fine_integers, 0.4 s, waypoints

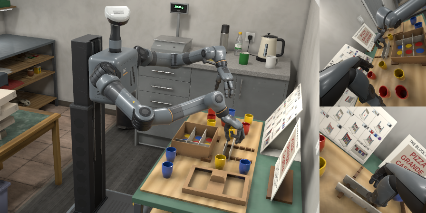R 707 -93 85, 0 0 -100, 100 -1 0, 23, tips 17 27 123, 25 67 125, 6 66 124, -13 40 67. L 595 206 212, -1 0 -100, -70 72 1, 96, tips 17 13 122, 29 -106 123, 6 -107 125, -13 -40 67. Base. Camera 825 -1721 878, -27 89 -37, 95 31 5
70685,-9299,8516,22308,22111,57,2335,1655,2686,12319,2533,6696,12475,560,6645,12446,-1311,4034,6679,59544,20613,21202,11761,-29039,-77,9600,1692,1295,12186,2906,-10601,12348,560,-10692,12459,-1312,-4037,6668,0,0,0

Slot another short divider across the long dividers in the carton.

70658,-9194,6131,22337,22139,-69,1003,1659,3255,12320,2398,5734,12480,560,5778,12449,-1322,3984,6703,59550,20580,21193,11760,-29038,-80,9600,1684,1263,12196,2906,-10598,12349,560,-10690,12459,-1294,-3964,6703,2,0,2
